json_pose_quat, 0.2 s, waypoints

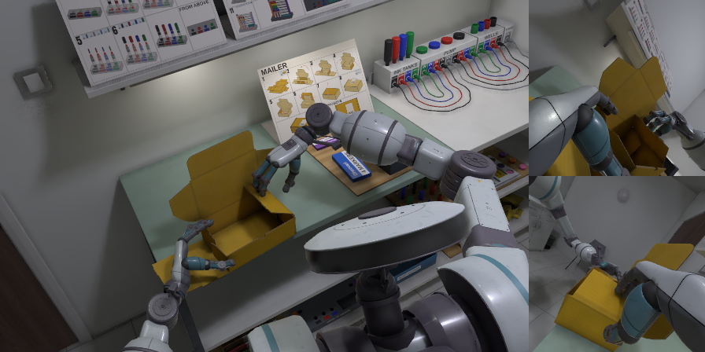R 781 18 920, -11 41 -91, -24 88 42, 72, tips 22 12 153, 30 105 155, 6 104 155. L 681 229 881, 26 -96 -7, -94 -24 -24, 119, tips 22 26 144, 30 -116 156, 10 -126 154. Base. Camera -270 260 1879, 75 -15 -64, -29 -95 -11
{"right": {"position": [0.781, 0.018, 0.920], "rotation": [0.029, 0.130, -0.968, -0.213], "gripper": 0.072, "thumb": [0.022, 0.012, 0.153], "index": [0.030, 0.105, 0.155], "middle": [0.006, 0.104, 0.155]}, "left": {"position": [0.681, 0.229, 0.881], "rotation": [0.347, 0.522, -0.512, 0.588], "gripper": 0.119, "thumb": [0.022, 0.026, 0.144], "index": [0.030, -0.116, 0.156], "middle": [0.010, -0.126, 0.154]}, "base": [0.000, 0.000, 0.000]}

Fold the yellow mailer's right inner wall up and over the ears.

{"right": {"position": [0.782, 0.018, 0.919], "rotation": [0.028, 0.128, -0.968, -0.212], "thumb": [0.022, 0.011, 0.153], "index": [0.031, 0.106, 0.155]}, "left": {"position": [0.683, 0.230, 0.876], "rotation": [0.358, 0.524, -0.506, 0.584], "gripper": 0.113, "thumb": [0.022, 0.018, 0.147], "index": [0.030, -0.111, 0.156], "middle": [0.006, -0.119, 0.155]}}
